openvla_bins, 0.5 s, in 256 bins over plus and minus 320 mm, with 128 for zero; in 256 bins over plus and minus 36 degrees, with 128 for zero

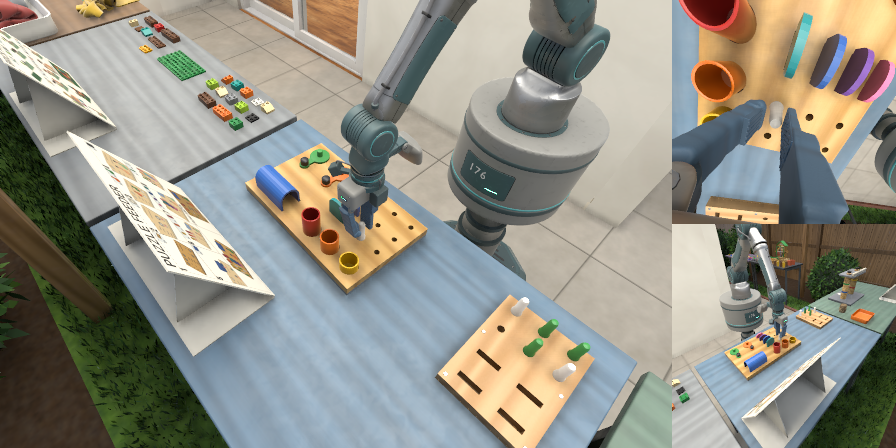R 64 -2 844, 3 62 78, 75 -53 39, 24. Base. Camera 729, 1 -63 -78

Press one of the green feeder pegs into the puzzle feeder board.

138 121 110 128 128 128 68 128 128 128
